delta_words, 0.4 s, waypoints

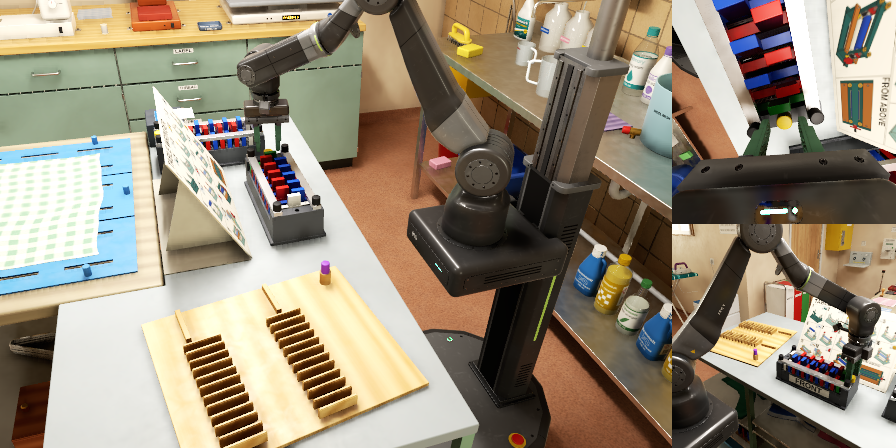R -161 675 1332, 0 100 0, -99 0 -16, 40. Base. Camera 1630, 2 57 82, 100 -3 0

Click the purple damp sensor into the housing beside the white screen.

R right 17 up 20 near 46 tipaway 0 close 4 B500500500
